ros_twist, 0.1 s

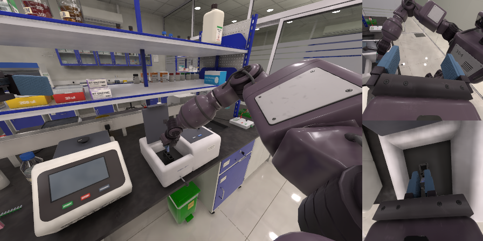R 699 -330 974, 50 1 -87, 0 -100 -1, 12. L 508 51 1349, -42 -90 -7, -91 42 -3, 94. Camera 176 -54 1386, 74 -53 -40, -58 -81 0

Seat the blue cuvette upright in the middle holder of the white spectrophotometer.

right_twist: {linear: {x: -0.005, y: -0.003, z: -0.057}, angular: {x: 0.00, y: 0.00, z: 0.00}}
right_gripper: {position: 0.000}
left_twist: {linear: {x: 0.000, y: 0.000, z: 0.000}, angular: {x: 0.00, y: 0.00, z: 0.00}}
left_gripper: {position: 0.094}
